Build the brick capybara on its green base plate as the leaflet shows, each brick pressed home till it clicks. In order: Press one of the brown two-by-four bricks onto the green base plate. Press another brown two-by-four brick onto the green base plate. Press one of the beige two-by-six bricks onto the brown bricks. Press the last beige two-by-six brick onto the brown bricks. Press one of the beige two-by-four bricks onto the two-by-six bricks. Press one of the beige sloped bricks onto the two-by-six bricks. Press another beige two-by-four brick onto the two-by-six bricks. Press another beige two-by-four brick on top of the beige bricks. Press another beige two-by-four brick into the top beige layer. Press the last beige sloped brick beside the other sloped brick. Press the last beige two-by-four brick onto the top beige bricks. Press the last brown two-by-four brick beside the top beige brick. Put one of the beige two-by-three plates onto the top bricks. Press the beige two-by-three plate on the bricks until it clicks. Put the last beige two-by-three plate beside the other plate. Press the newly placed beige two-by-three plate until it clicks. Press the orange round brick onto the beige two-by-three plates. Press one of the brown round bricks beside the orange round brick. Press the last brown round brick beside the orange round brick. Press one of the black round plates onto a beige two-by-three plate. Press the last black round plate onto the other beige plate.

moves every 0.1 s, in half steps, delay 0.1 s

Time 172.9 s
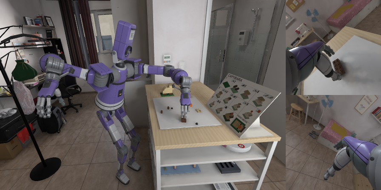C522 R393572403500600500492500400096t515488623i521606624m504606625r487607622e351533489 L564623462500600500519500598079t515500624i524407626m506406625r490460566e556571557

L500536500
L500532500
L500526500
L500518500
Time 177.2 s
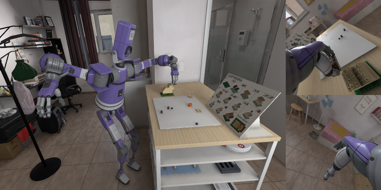C522 R393572403500600500492500400096t515488623i521606624m504606625r487607622e351533489 L571602577500600499499501600057t515487625i523415625m506416625r490458556e519564645

L504518554
L502522528
L502520511
L501510501
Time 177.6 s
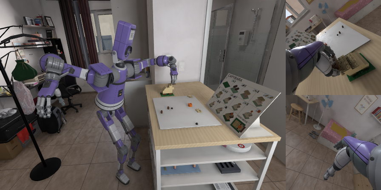C522 R393572403500600500492500400096t515488623i521606624m504606625r487607622e351533489 L572606587500600500497500600057t515488625i523415625m506416625r490458556e512564648

L500502500
hold
Lt502457487i499523497r500499500
hold
hold
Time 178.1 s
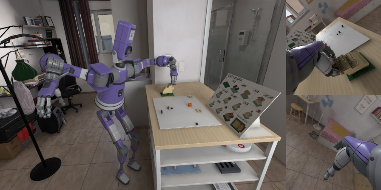C522 R393572403500600500492500400096t515488623i521606624m504606625r487607622e351533489 L572606587500600500497500600057t515487625i523415625m506416625r490458556e512564648

hold
L504504504
L507508507
L505516506
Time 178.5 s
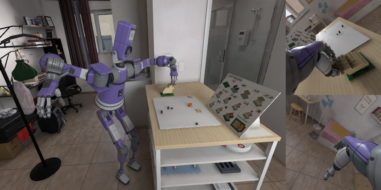C522 R393572403500600500492500400096t515488623i521606624m504606625r487607622e351533489 L572607587500600500497500600057t514487624i524416625m506415625r490457556e512564648

L501522501
L497520500
L493514498
L494510500
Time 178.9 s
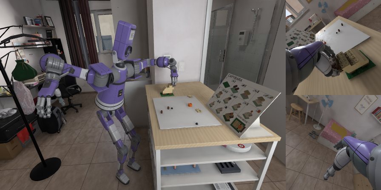C522 R393572403500600500492500400096t515488623i521606624m504606625r487607622e351533489 L573611588500600500497500600057t514487624i524416625m506415625r490457556e512564648

L499508501
L500506500
L500506500
L500510500
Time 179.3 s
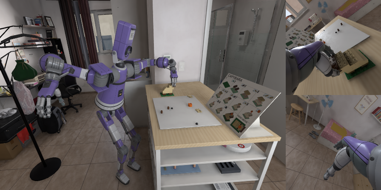C522 R393572403500600500492500400096t515488623i521606624m504606625r487607622e351533489 L572612588500600500497500600057t514487624i524416625m506415625r490457556e512564649

L500510500t505457487
L499510501
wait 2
L500506500
L500500500
